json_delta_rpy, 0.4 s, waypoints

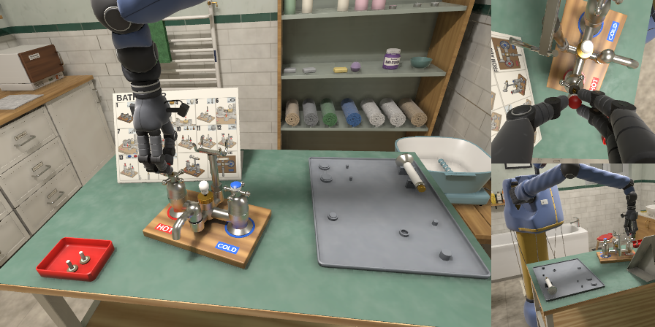R 868 112 183, 1 0 -100, -83 56 -1, 13, tips 0 -19 176, 15 17 178, -15 17 178. Base. Camera 227 148 552, 78 -31 -54, -40 -92 -6

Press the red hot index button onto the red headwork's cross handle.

{"arm": {"position": {"x": -5.0, "y": -8.2, "z": -2.1}, "grip": 0.00, "thumb": {"thumb_x": 0.0, "thumb_y": 8.2, "thumb_z": -3.0}, "index": {"index_x": 0.0, "index_y": -9.2, "index_z": -3.2}, "middle": {"middle_x": 0.0, "middle_y": -4.5, "middle_z": -1.4}}}
